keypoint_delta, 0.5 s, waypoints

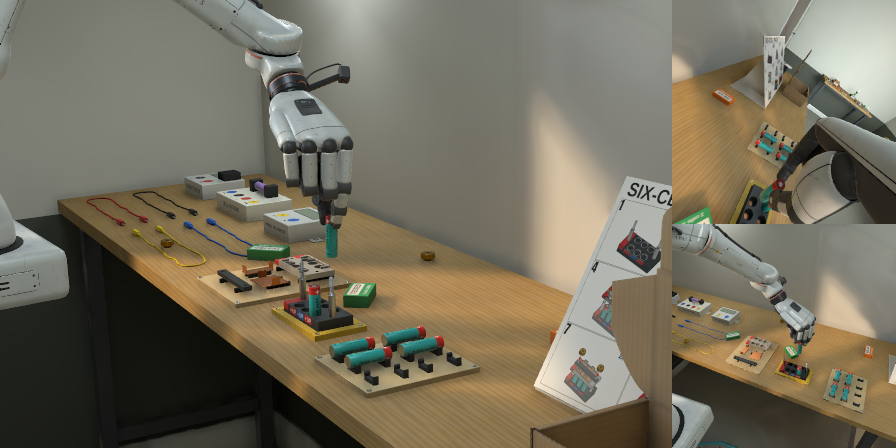R -22 395 1674, 3 100 -5, 40 -6 -91, 3, tips 21 49 177, 22 84 178, 9 63 94, -14 59 84, -30 58 76. Camera 567, -1 24 97, 100 3 0

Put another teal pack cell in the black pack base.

R473526527508500500505501508t501504499i501496498m500500500r500500500l500500500
